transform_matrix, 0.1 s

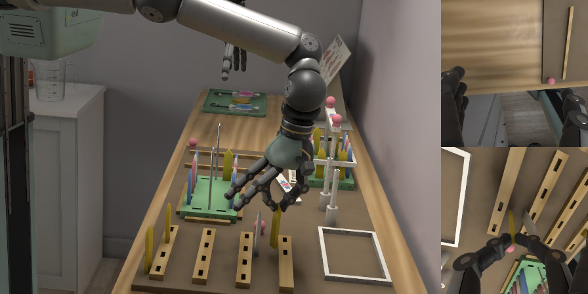R 673 -272 127, -13 2 -99, -83 -56 10, 0, tips 0 -12 144, 23 96 134, 0 6 146, -23 96 134. L 407 426 228, 0 0 -100, 0 -100 0, 126, tips 0 76 145, 23 -74 147, 0 -74 147, -23 -74 147. Base. Camera 817 -1439 631, -21 92 -32, 97 24 7
right matrix: 0.550 -0.825 -0.128 0.673 -0.830 -0.557 0.019 -0.272 -0.087 0.096 -0.992 0.127; gripper: 0.000; thumb: 0.000 -0.012 0.144; index: 0.023 0.096 0.134; middle: 0.000 0.006 0.146; ring: -0.023 0.096 0.134
left matrix: 1.000 0.000 0.004 0.407 0.000 -1.000 0.004 0.426 0.004 -0.004 -1.000 0.228; gripper: 0.126; thumb: 0.000 0.076 0.145; index: 0.023 -0.074 0.147; middle: 0.000 -0.074 0.147; ring: -0.023 -0.074 0.147
base: 0.000 0.000 0.000

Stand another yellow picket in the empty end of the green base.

right matrix: 0.572 -0.810 -0.129 0.669 -0.816 -0.578 0.015 -0.269 -0.087 0.097 -0.992 0.145; thumb: 0.000 0.002 0.138; index: 0.023 0.090 0.139; middle: 0.000 -0.013 0.136; ring: -0.023 0.089 0.139
left matrix: 1.000 0.000 0.003 0.407 0.000 -1.000 0.005 0.426 0.003 -0.005 -1.000 0.228
